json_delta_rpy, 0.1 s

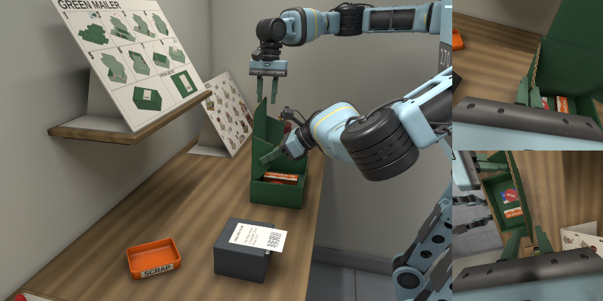R 550 -95 1021, 1 14 -99, 100 0 1, 32. L 512 82 893, 81 -1 -58, -1 -100 0, 2. Base. Camera 325 967 1286, 30 -88 -38, -95 -32 -2

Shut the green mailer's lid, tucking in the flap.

{"right": {"position": {"x": 7.3, "y": 7.3, "z": 8.4}, "rotation": {"roll": -0.3, "pitch": 0.0, "yaw": -0.1}, "grip": 0.51}, "left": {"position": {"x": -2.6, "y": 0.1, "z": -1.9}, "rotation": {"roll": 0.1, "pitch": -2.2, "yaw": 0.0}, "grip": 0.00}}
